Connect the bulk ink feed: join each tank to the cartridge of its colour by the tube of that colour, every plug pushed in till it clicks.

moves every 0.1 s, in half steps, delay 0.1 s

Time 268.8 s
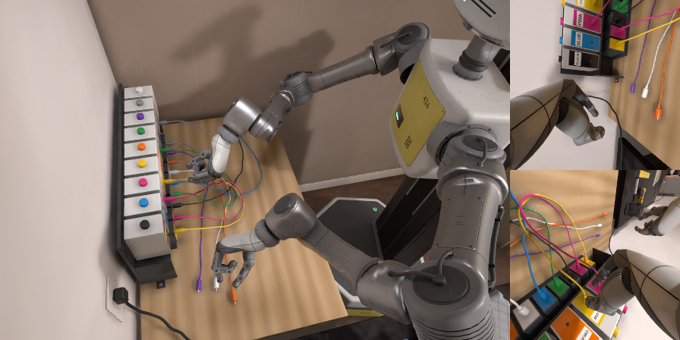C553 R462696400414551503517532407012t515531634i517570635m507547580r489544571e546688488 L491698320481575436596500471011t515469634i516430636m506453580r489457571e571615282

R547496583488538496500
R538502584488538496500
R535504582488538498500e546546519
R533506581488538498500
R531508577488540496500
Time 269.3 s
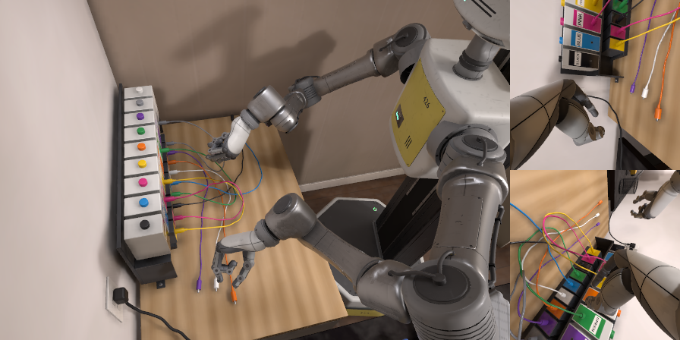C553 R474695420419555522488522403012t515531634i517570635m507547580r489544571e556700496 L491698320481575436596500471011t515469634i516430636m506453580r489457571e571615282

R527508577488540496500
R526510574488538498500
R525512576488538498500
R525514576488538498500
R526516574488540496500
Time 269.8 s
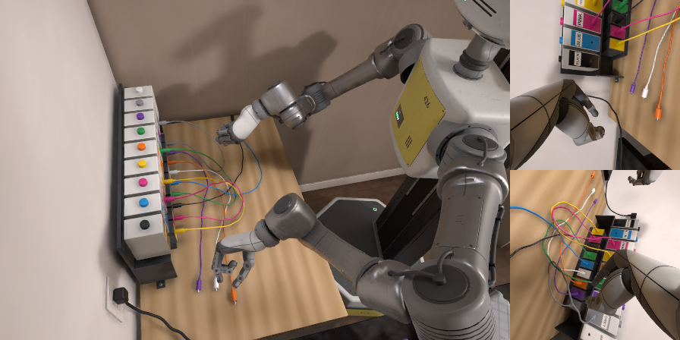C553 R481697440431560540458512410012t515531634i517570635m507547580r489544571e567709500 L491698320481575436596500471011t515469634i516430636m506453580r489457571e570614282

R525522576488540496500
R526526574488538496500
R525532576490538499500
R526540574490538499500
R524552574488538498500
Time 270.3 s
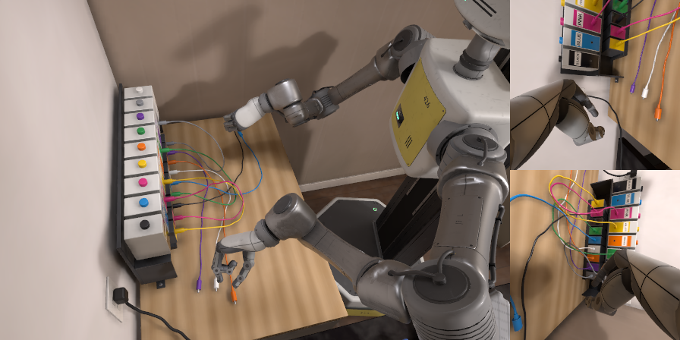C553 R488703457447567552433505426012t515531634i517570635m507547580r489544571e578717502 L491698320481575436596500471011t515469634i516430636m506453580r489457571e570614282

R522560570488538496500
R521562566490534497500
R520556557492528499500
R516542545494520499500
R509522523
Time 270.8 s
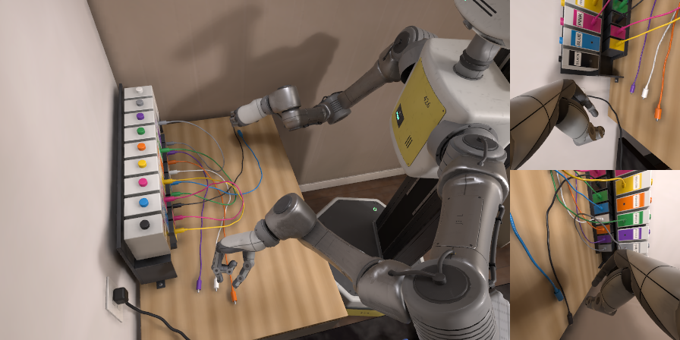C553 R494719477467574559413500451012t515531634i517570635m507547580r489544571e591724503 L491698320481575436596500471011t515469634i516430636m506453580r489457571e570614282

hold
hold
hold
R506526499513502506500
R508554497525504512500
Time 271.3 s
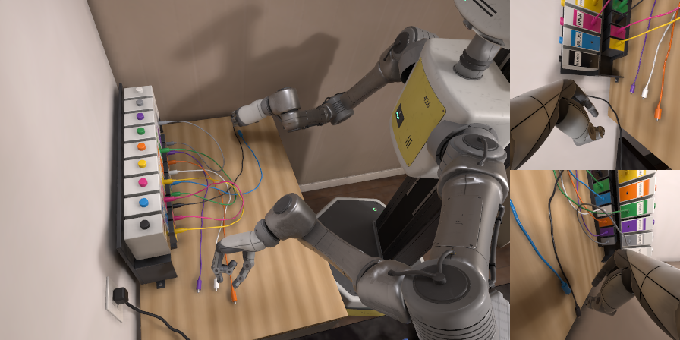C553 R495722479470574560411500455012t515531634i517570635m507547580r489544571e594724504 L491698320481575436596500471011t515469634i516430636m506453580r489457571e570614283

R511570495532504517500
R509568495530504516500
R507558497521502511500
R504544499
R502522500
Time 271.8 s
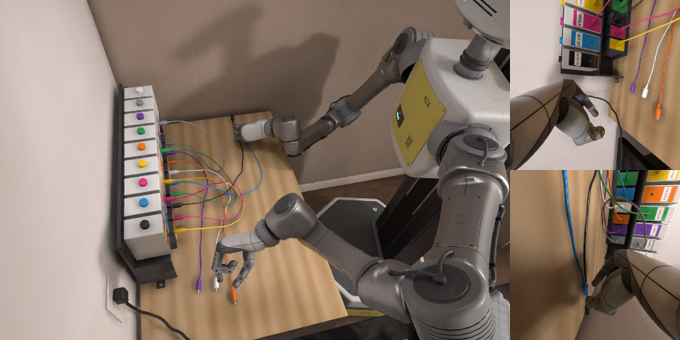C553 R497736479465555576409500459012t515531634i517570635m507547580r489544571e602727503 L491698320481575436596500471011t515469634i516430636m506453580r489457571e570614283

R502508502500500500500
hold
Ri500499500
hold
R503500505
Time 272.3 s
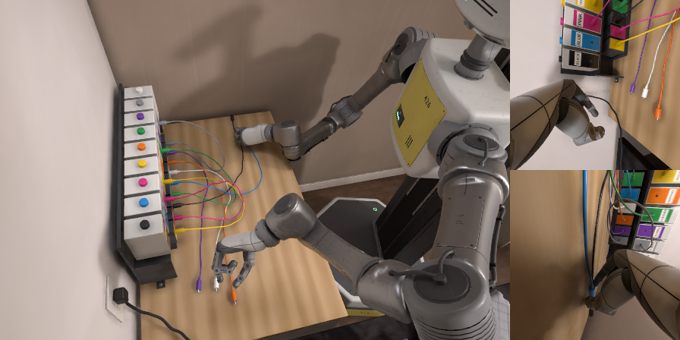C553 R497738479465554576409499458012t515531634i516570635m507547580r489544571e603728503 L491698320481575436596500471011t515469634i516430636m506453580r489457571e570615283

R507498505
R507500505
R507502505
R505504505
hold
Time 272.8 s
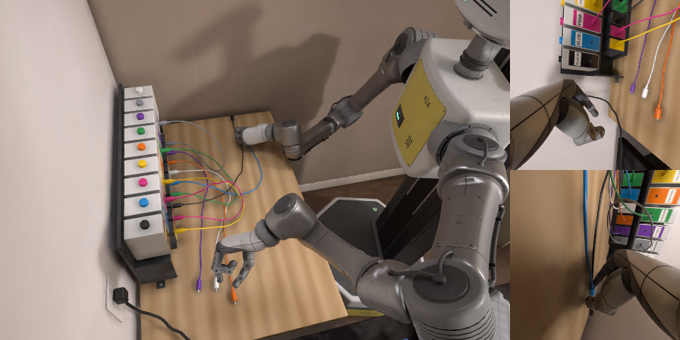C553 R497738479465554576409500458013t515531634i516572636m507547580r489544571e604728503 L491698320481575436596500471011t515469634i516430636m506453580r489457571e570615283

Ri501496499
Ri501495499
hold
Rt501504500i501497499
R502502502
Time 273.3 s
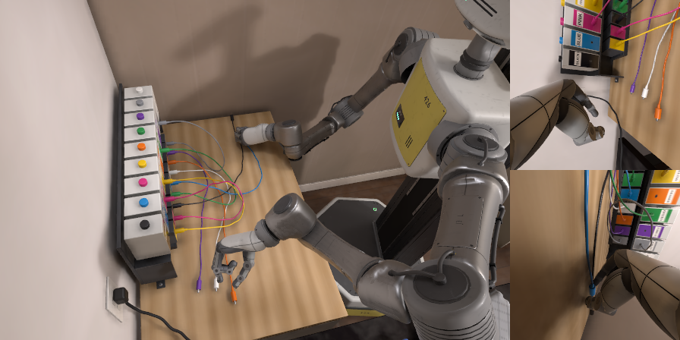C553 R497738479465554576409499458013t515531634i516573636m507547580r489544571e604728503 L491698320481575436596500471011t515469634i516430636m506453580r489457571e570615283

Ri500498500
R502504502t500503500i500499500
R502506502
Rt500503501
Rt500503501
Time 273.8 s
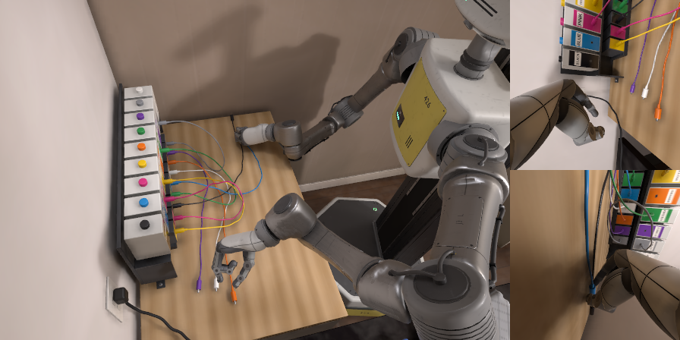C553 R497739479465554576409499458008t516536634i516573636m507547580r489544571e604728503 L491698320481575436596500471011t515469634i516430636m506453580r489457571e570614283

Rt501504500
R498494500t501506500
R495476495t501506500
R492452489500498498500t501505500
R494434485t501506500e464490495
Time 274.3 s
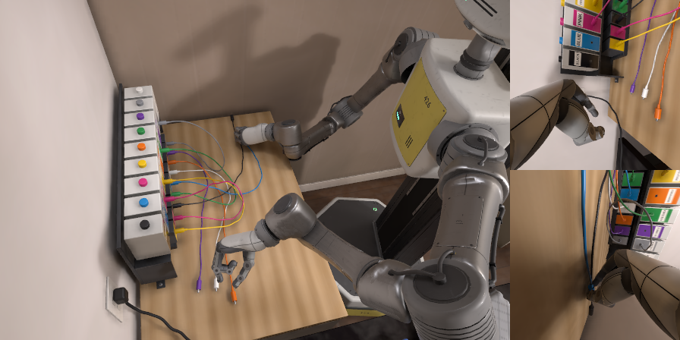C553 R497738479465554576409500458002t517542635i516572635m507547580r489544571e603728503 L491698320481575436596500471011t515469634i516430636m506453580r489457571e570615283

R499448490500496500500t501506500e472492498
R501474496500498500500t501506498i501494499e486496500
Rt500499499i500499500
Ri500497500
Ri500497501
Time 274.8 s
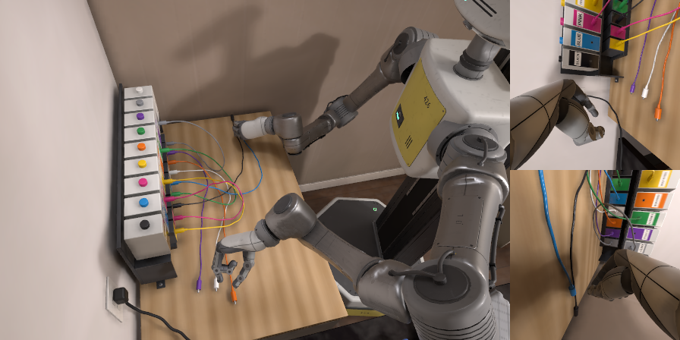C553 R496728476464554576410500457000t519550634i517569635m507547580r489544571e598726502 L491698320481575436596500471011t515469634i516430636m506453580r489457571e570615283

Ri501495500
Rt499496501i501494500
R495496518496502499500t498489500i500500499 L513494508506492499500
R489490537492506497500t498486500i499505500 L526488518516480498500
R480482558487510494500t498489500i499507500 L533484523524472499500
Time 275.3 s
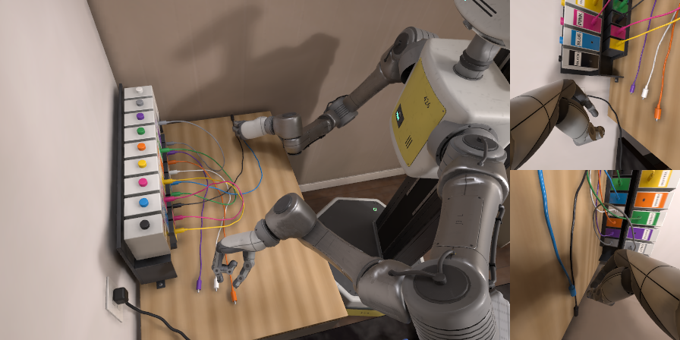C553 R495728477464555576410500457000t517542635i517564635m507547580r489544571e598726502 L492698320482576437596500473011t515469634i516430636m506453580r489457571e570614282

R476480569481512493500 L533484523526470500500
R473478575477514493500 L532486519526470500500
R471478575477514493500 L530488516526470500500
R474478569481512493500 L530488518527472498500
R479482560485510494500 L530488518527472498500
